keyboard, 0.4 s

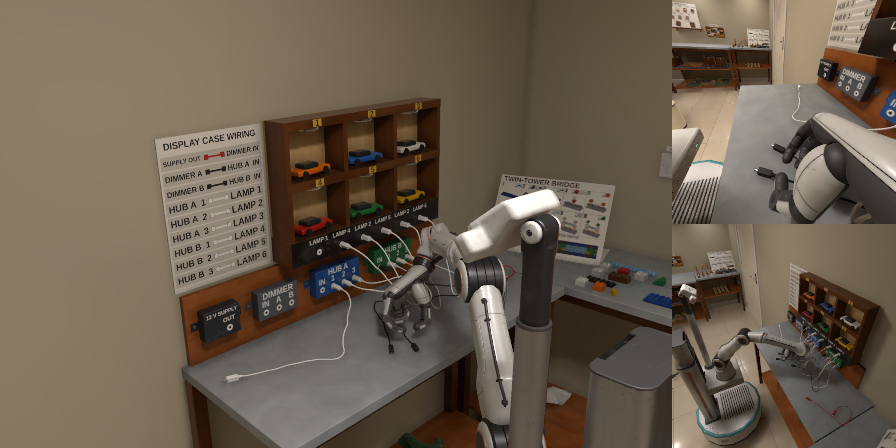R 177 803 1467, 11 86 -50, -98 0 -21, 8, tips 25 45 155, 25 87 157, 9 62 105, -14 57 94, -31 55 85. Base. Camera 835, -1 31 95, 100 4 0

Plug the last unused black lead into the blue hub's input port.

> d2 f5 s6 q1 x1 thumb 0 1 1 index 0 3 1 little 1 0 0
